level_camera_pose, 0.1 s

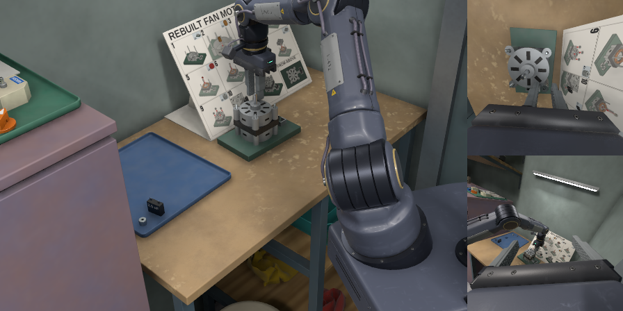R 431 368 1163, -94 7 32, 27 -39 88, 110. L 18 743 1329, 0 100 0, -65 0 76, 24. Base. Camera 857, -3 58 82, 100 5 0
R608592541406507532527461588110 L505686582500600500435500576024 B500500500

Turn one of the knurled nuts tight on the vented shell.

R608592541405507532527461588110 L505686582500600500406500534024
